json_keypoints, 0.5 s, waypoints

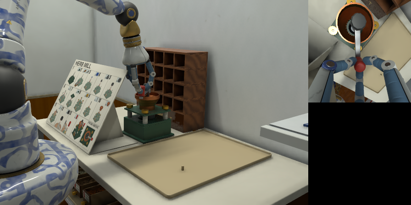R 523 147 1020, 22 -2 -98, 19 -98 6, 17, tips 0 -16 145, 14 8 145, -16 9 145. Base. Camera -52 -717 1219, 57 79 -23, 81 -59 1
{"arm": {"points": [497.4, 149.6, 1136.8, 519.7, 165.1, 1018.5, 526.7, 128.4, 1020.9], "thumb": [0.0, -15.6, 145.1], "index": [14.4, 8.0, 145.0], "middle": [-15.7, 8.9, 145.1]}, "base": [0.0, 0.0, 0.000]}

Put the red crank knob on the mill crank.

{"arm": {"points": [497.4, 149.7, 1137.0, 519.6, 166.4, 1018.5, 527.0, 127.4, 1021.1], "thumb": [0.0, -17.2, 145.0], "index": [16.0, 8.3, 145.0], "middle": [-17.2, 9.6, 145.0]}, "base": [0.0, 0.2, 0.000]}
